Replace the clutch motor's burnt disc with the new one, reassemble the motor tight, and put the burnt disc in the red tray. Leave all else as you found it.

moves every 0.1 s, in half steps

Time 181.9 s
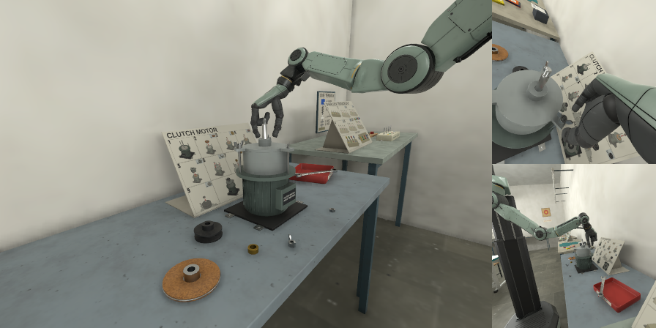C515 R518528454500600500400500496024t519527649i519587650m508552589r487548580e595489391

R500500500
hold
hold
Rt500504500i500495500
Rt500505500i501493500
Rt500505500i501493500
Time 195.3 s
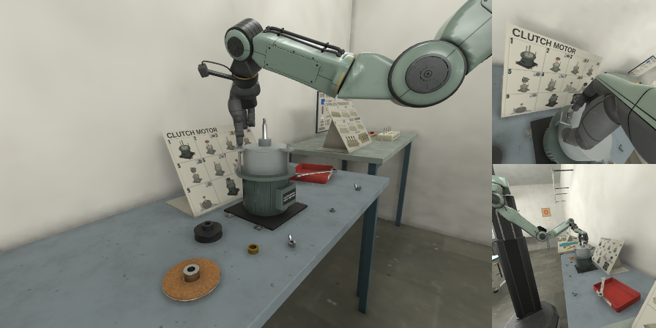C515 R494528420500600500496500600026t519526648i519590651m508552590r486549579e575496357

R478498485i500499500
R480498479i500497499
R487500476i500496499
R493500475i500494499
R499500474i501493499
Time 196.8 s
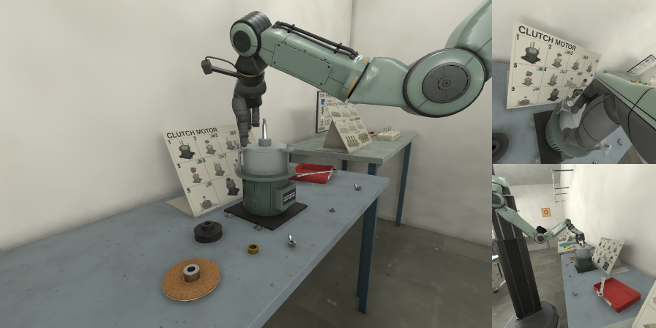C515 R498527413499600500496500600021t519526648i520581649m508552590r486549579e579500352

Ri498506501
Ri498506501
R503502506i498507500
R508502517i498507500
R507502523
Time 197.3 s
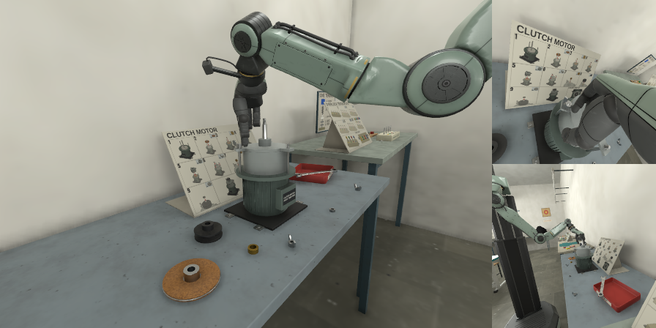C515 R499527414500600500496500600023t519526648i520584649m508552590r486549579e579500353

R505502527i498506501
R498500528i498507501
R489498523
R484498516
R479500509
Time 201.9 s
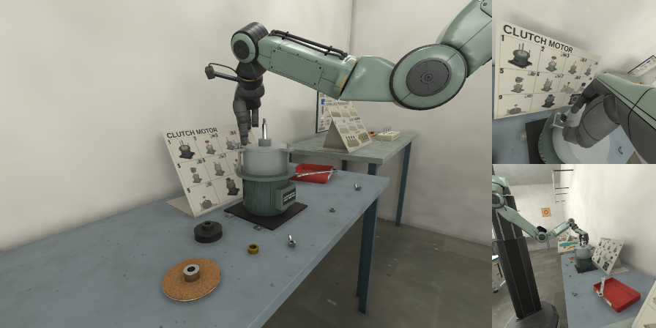C515 R498528424500600500496500600017t520530648i521581650m508552590r486549579e577497358

Ri500495500
Rt500503500i500495500
Rt500503500i501495500
Rt500503500i501495500
Rt500503500i501495500
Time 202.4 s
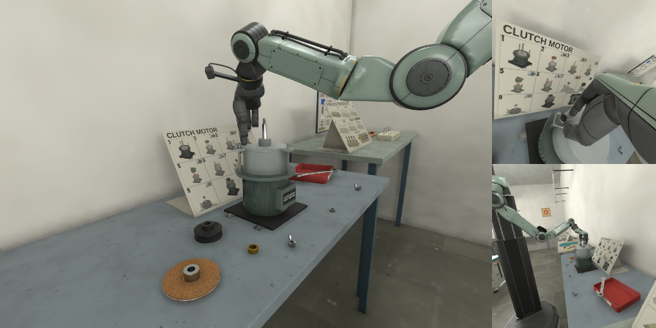C515 R498528424500600500496500600010t520534648i521573650m508552590r486549579e577497358

Rt499504500i500495500
Ri500495500
Rt500504500i501495500
Rt500504500i500495500
Rt500504500i500495500
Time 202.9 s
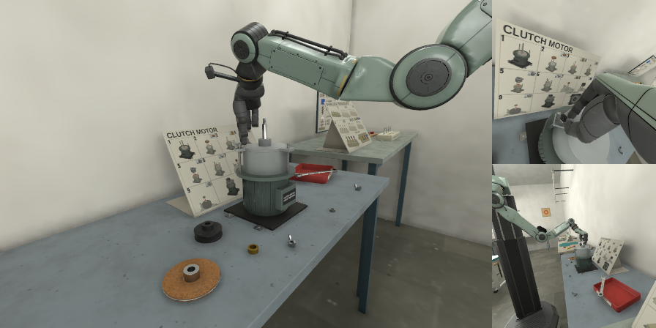C515 R498528424500600500496500600001t519539648i522566651m508552590r486549579e577497358

Rt500504500
Rt500504500
Rt500501500i500497499
Rt500506498i501493498m500500498r500500499
Rt501511496i502488496m500499496r500500496
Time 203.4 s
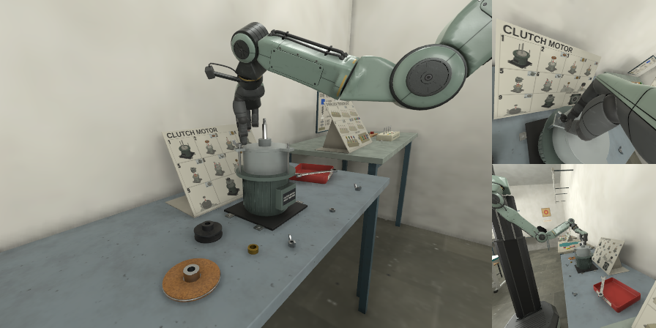C515 R498528424500600500496500600000t519542649i522562650m508552590r486549579e577497358

R500496500t501513496i502487496
R500490500m500500496r500500496
R500482498m500500496r500500497
R500476498m500500496r500500497
R501466494500502500500m500500496r500501497
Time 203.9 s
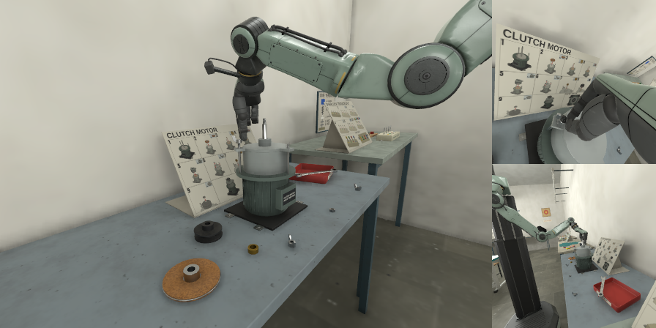C515 R498525424499600500496500600000t519544648i523561650m508551582r486549573e577496358

R502452482500504500500
R501458458500506500500t503511497m500500496r500501497
R500492423500508498500
R500532405500510498500m500501498r500501497
R500562407498510498500
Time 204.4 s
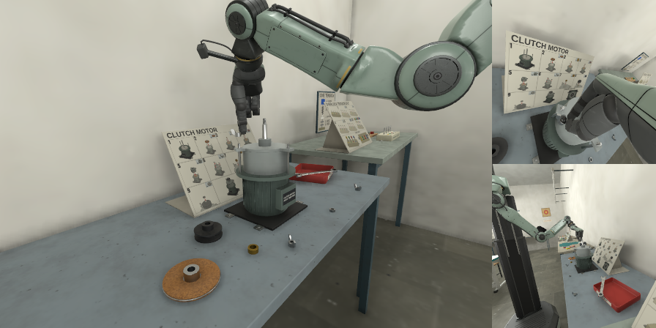C515 R498521409499600501503499600000t519543648i523561650m508552577r486550569e576498351

R500582421498510500500m500502499r500501498
R502594436500510500500
R501600448500510500500
R500606454498510500500
R499608462498510500500
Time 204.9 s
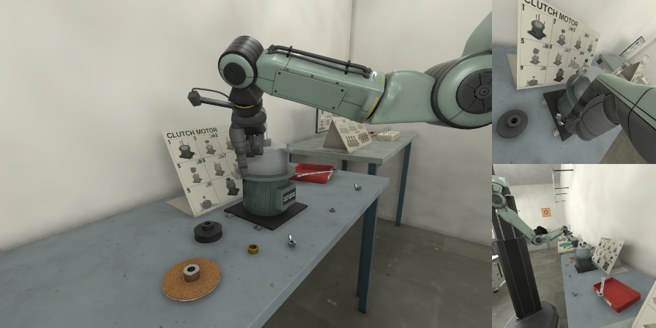C515 R498544393500600501512499599000t519543648i523561650m508554576r486551567e581504342

R500610470500510500500
R501606480500508500500
R502598488500508502500
R501580492500506502500
R501558496500504502500
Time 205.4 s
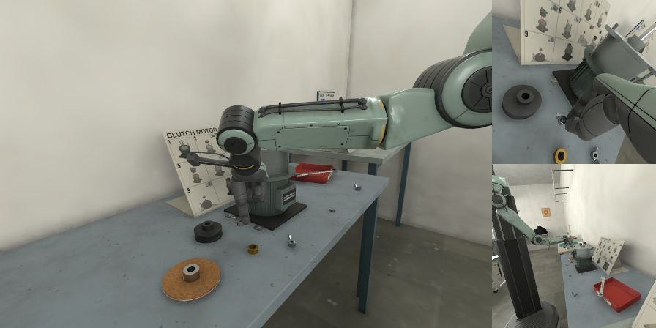C515 R498575387500600500521499598000t519543648i523561650m508554576r486551567e579503340

R498538498
R500526500500502500500
R500518500
R500512500
R500510500
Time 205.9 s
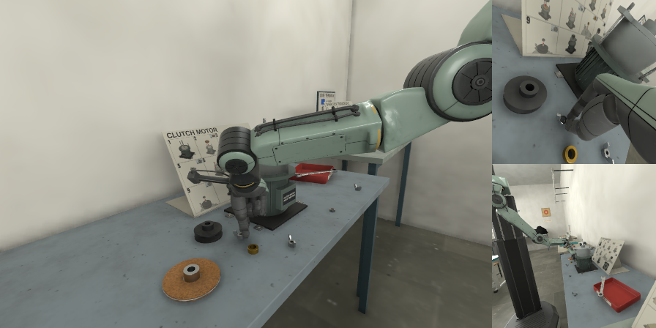C515 R498583386500600500522499597000t519543648i523561650m508554576r486551567e576501340

hold
Rt504512496i502489496m500500499
hold
hold
Rt502506498i501493498
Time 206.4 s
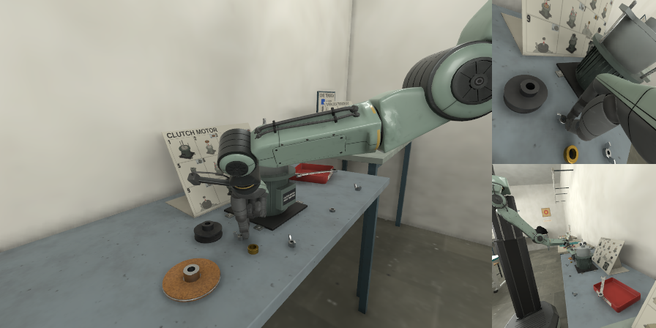C515 R498583387500600500522500597000t520544648i523561650m508554575r486551567e576501340

Rt500501500i500499500m500500501
Rt500499500i500500499
Rt500499500
R500502500t500499500i500501500
Ri499504501
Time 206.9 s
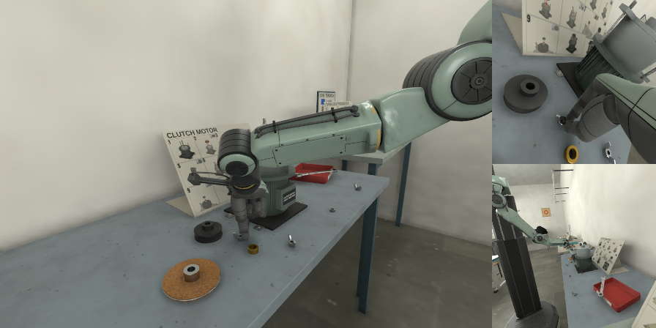C515 R498583387500600500522500597000t519540649i523560650m508554576r486551567e576501340

Rt501498499i499509500
Rt501493499i497521500m500499506r500498505
Rt501490500i498519499m500500507r500498506
Rt500494501i499510500m500497506r500499506
Rt500499501m500498505r500499507
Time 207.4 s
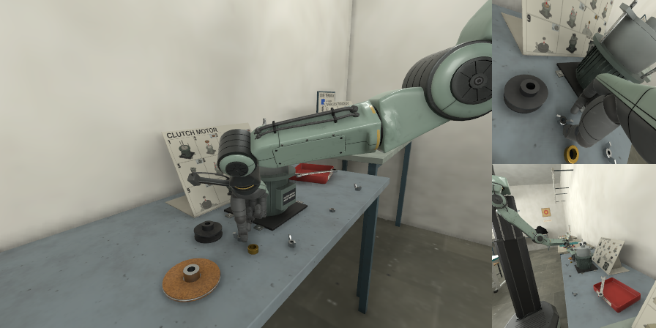C515 R498584387500600500522500597016t520531648i521580650m508552583r486549573e576501340

Rt500502500i500498500m499500506r500499506
Rt500503500r500499505
Ri500499500m500501502r500500502
Rm500501501
hold
R500494500m500500501
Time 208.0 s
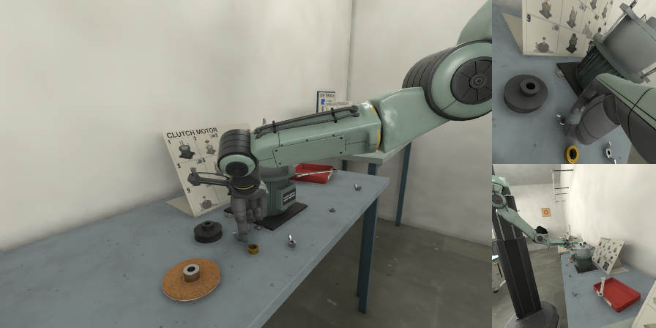C515 R498584387500600500522500597012t520534649i521578650m508553589r486548579e576501340

R502486500
R502480500
R500476498
R500464500
R500448500
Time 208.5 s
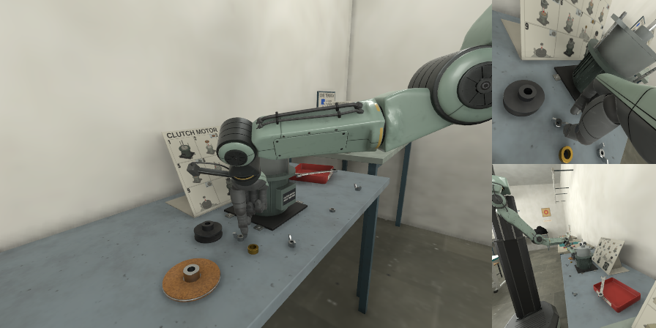C515 R498578386500600500522500597012t520534649i521578650m508552590r486548579e578502340

R500432500
R500416500
R500408500
R500406500
R500424500
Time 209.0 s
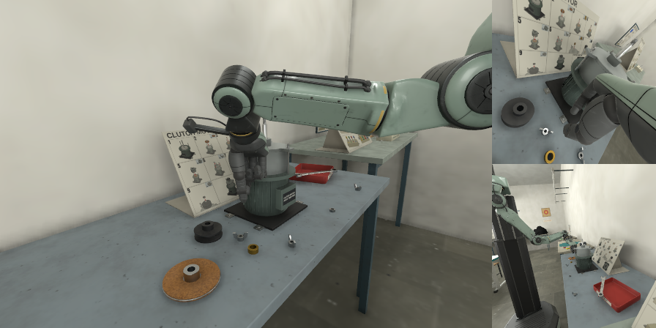C515 R498554386500600501522500598012t520534649i521578650m508552590r486548579e580504339

R500462500
hold
hold
hold
R500498500t500496501i500506502m500500504
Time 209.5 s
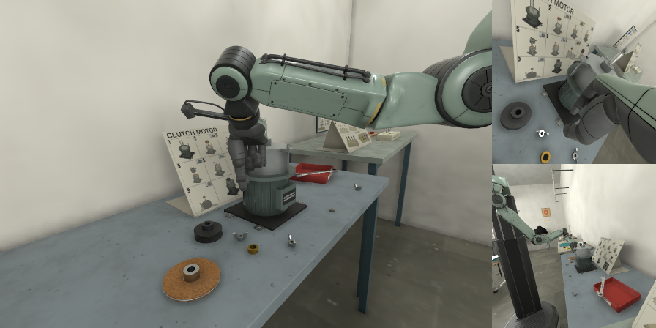C515 R498549386500600500522500597012t520534649i521578650m508552590r486548579e579503340

Rt499483502i500516502m499504522
Rt500466501i502533501m497528548
Rt501464499i506535499m497554552
Rt501470496i507527497m501566532
Rt500484497i508514497m503538509
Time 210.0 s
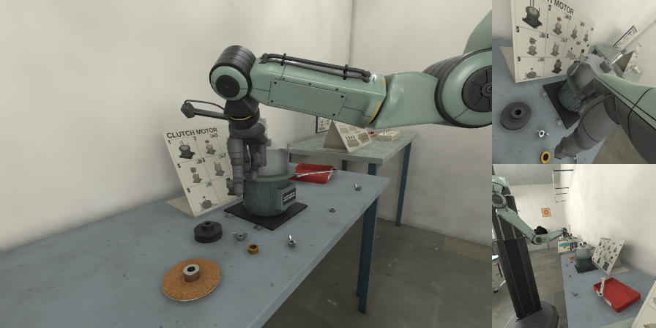C515 R498549386500600500522500597100t520494649i526620651m505605650r486548579e579503340

Rm503521500
hold
hold
R504454513500484500500t500501501i500499501m500498500
R509408525500466500500t500504501i500495501m500494500
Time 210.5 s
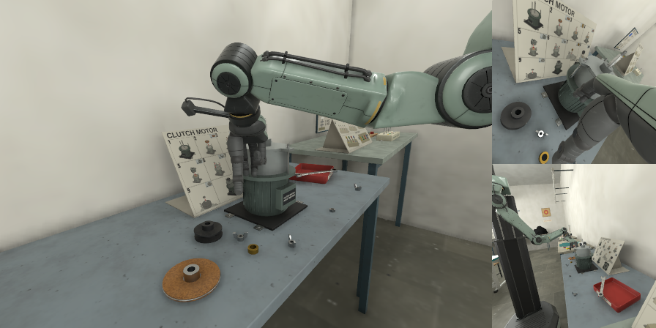C515 R498545388500600501517499599115t519487647i531625649m508624650r486548579e580504340

R515392538500460502500t500508501i500492501m500491500
R522394551500460500500t500510501i500491500m500490500
R524398562500458498500t500510501i500491500m500489500
R525404570500458498500i500491500m500489500
R530412579500460500500t500505499i500490500m500489500
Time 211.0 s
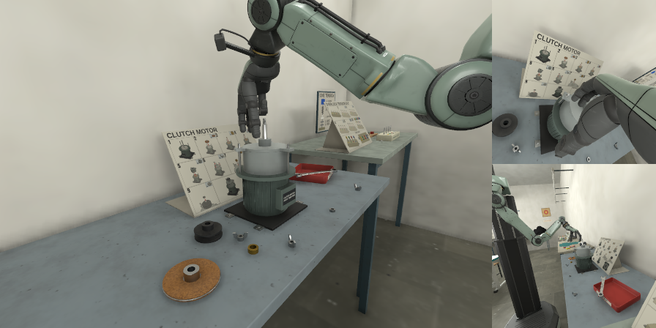C515 R504516402500600501478499597089t519501650i531610650m508608650r486548579e584505348

R533422587500460500500t500503498i500489500m500490500
R536456593500458500500t500506499i500489500m500490500
R538498598500458500500t500508500i500491500m500495500
R530548577500460500500t500510500i500496500m500496500
R516586546500464500500t500511500i500497500
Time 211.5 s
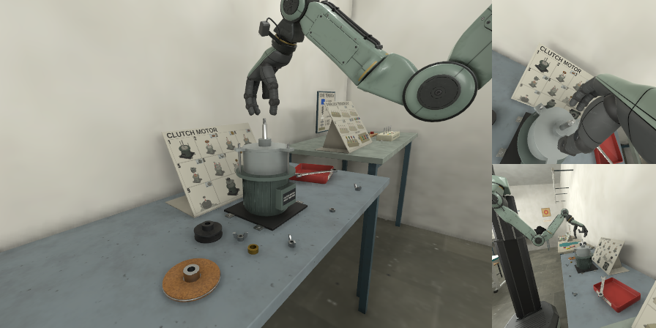C515 R513510426500600500441500581066t519511649i531595650m508596650r486548579e590504363

R507588521500470502500t500505499i500496499m500495499
R503570504500478502500t500499500i500499500m500499500
R502550498502486502500t500501500
R500538498502492500500t500507500i500498500m500498500
R500528500t501519498i499491499m500492498r500501497
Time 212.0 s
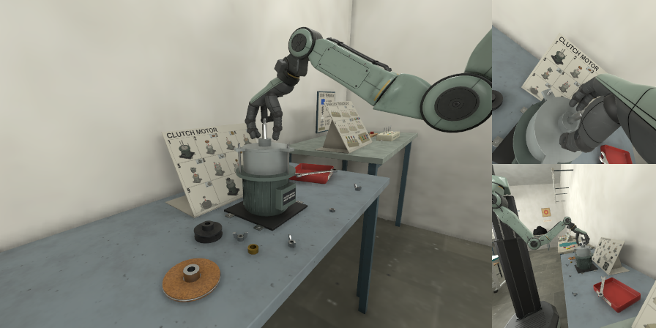C515 R514527429500600501427500568056t519518649i531593650m508593650r486548579e598508362

R500522500t500501500i500501500m500501500r500500501
R500512500r500500501
R500504498
hold
R500500500
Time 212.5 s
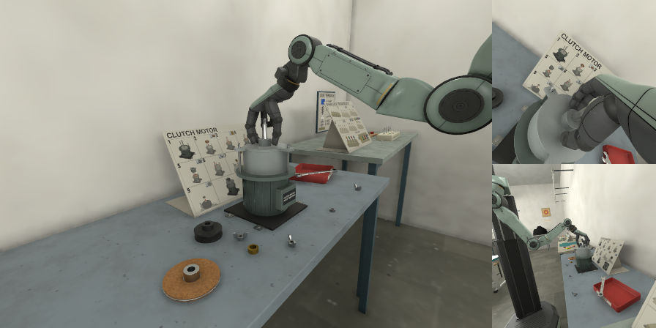C515 R514530429500600501427500568055t519519649i531594650m508593650r486549580e599509361

Rt500502500i500499500m500499500
Rt500506500i500495500m500496500
Rm500495500
Rt500504500i500495500m500495500
Rt500504500i500495500m500495500
Ri500495500m500495500
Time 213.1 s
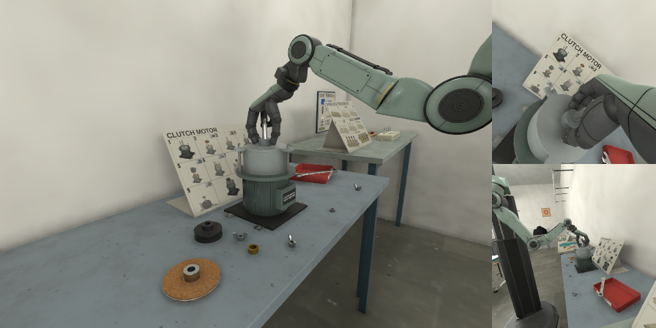C515 R514530429500600501427500568044t519525649i531588650m508588650r486549580e599509361

Rt500504500i500495500m500495500
Rt500504500i500495500m500495500
Rt500504500i500495500m500495500
Rt500499500i500495500m500499500
Rt500504499i500498499m500498499
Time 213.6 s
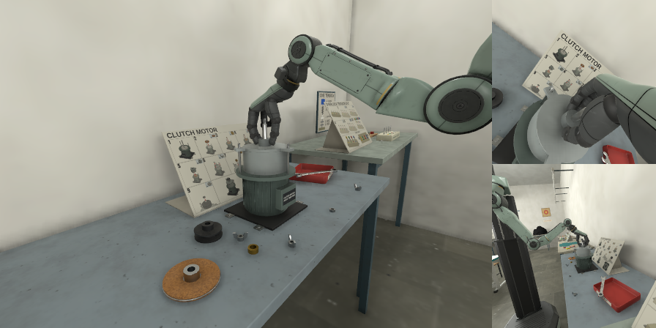C515 R514530429500600501427500568034t520528649i531580650m508581650r486549580e599509361

Rt501520495i499492497m500491496r500500498
Rt503534489i498485495m499485494r500500496
Rt503530491i498487496m499486495
R500498500t503531490i498485496m499485495r500500497
R500492500r500500497
R500486500t502527491i498487496m500487495r500500497
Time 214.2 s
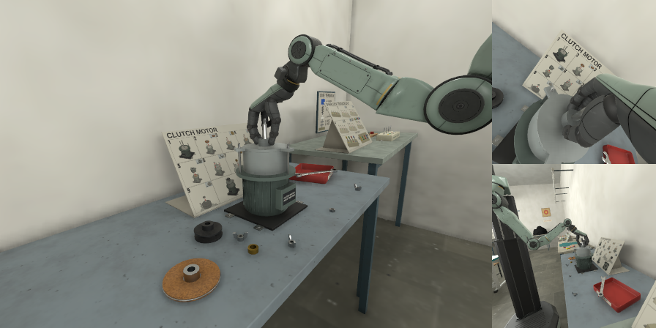C515 R514530429500600500427500568029t520531648i531579650m507580650r486549574e599509361

R500478500t502531490i498485496m500485494r500501497
R500468500t502534488i497484495m500483493r500501497
R500458500t503538486i497482494m500481492r500501497
R500442500r500501497
R500434500
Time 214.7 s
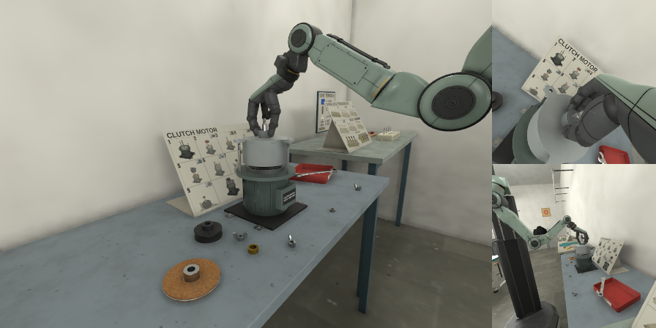C515 R514522429500600501427500568029t520532648i531578650m508581650r486550569e597507363

R500434500r500501498
R502436500
R502434500
R502434498
R500434498
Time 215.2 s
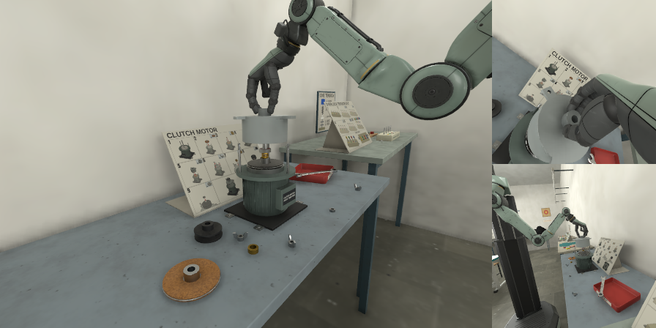C515 R514505429500600501427499568027t520533648i531577649m509581650r486551567e591502368

R500436498
R500434500
R500434498
R501432496498498500500
R496422487500494500500
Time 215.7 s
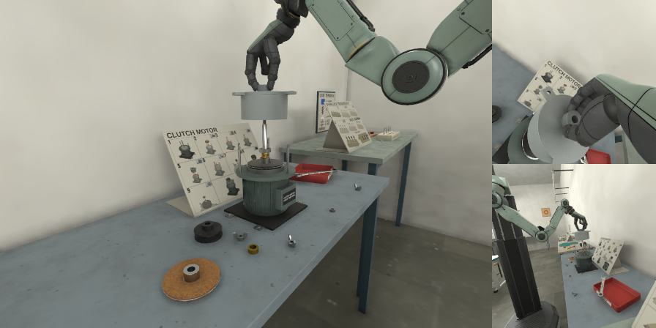C515 R514489429500600500426500568027t520533649i531577649m509581650r486551567e584494374

R487414474500492500500
R472430448500492500500
R458458422500492500500
R450490407500490500500
R446514404500490500500
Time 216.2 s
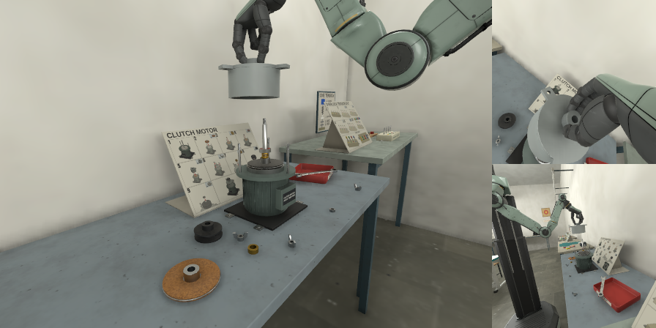C515 R505475413500600500421499561027t520533648i531577649m509581650r486551567e574488370

R449532409500490500500
R453538411500490500500
R455544413500490500500
R454546415500490502500
R454552417500490502500
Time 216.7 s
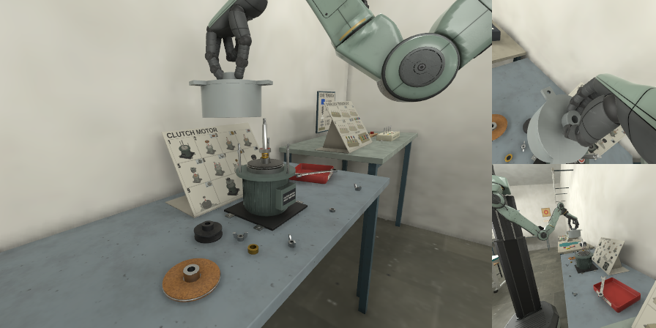C515 R491488389500600500416500554027t520533648i531577649m509581650r486551567e572494355

R454554417500490500500
R456554420500492500500i498485495m498480491r500501500
R458556420500492502500
R458558422500490502500
R460560422500490502500
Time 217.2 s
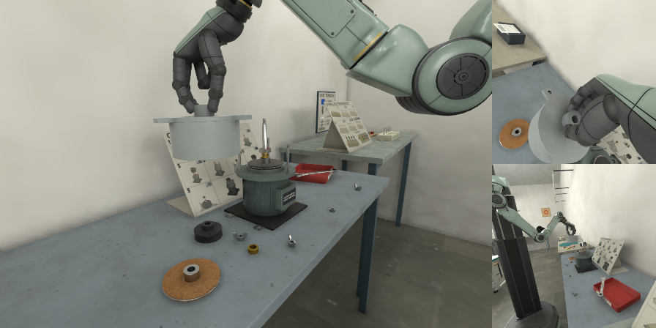C515 R478505366500600501411500546027t520533648i531577649m507581650r486552567e574499342

R459560424500490502500
R457562424500490502500
R459562426500490502500
R459564426500490502500
R461564428500490502500
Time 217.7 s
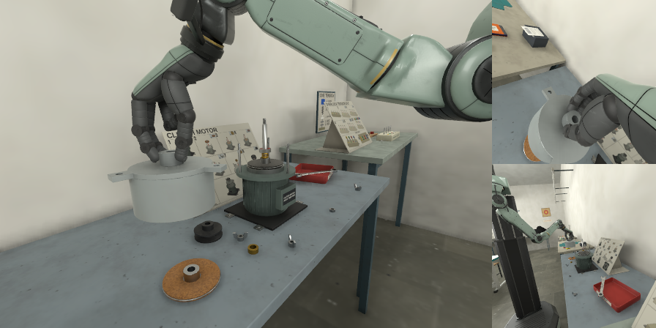C515 R466525345501600501407500537027t520533648i531577649m507581650r486552567e575500333

R461566428500490502500
R461566428500492502500
R459566430500492502500t502536486
R460566432499490504500
R462568435499490504500
